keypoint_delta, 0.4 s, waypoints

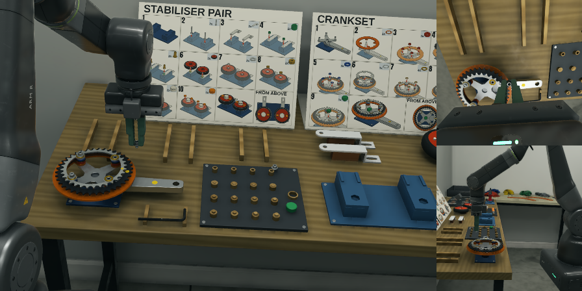R -138 630 912, 0 100 0, 100 0 -2, 9. Base. Camera 737, 3 57 82, 100 -5 0

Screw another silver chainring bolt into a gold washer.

R457506491507500496489500506 B500500500
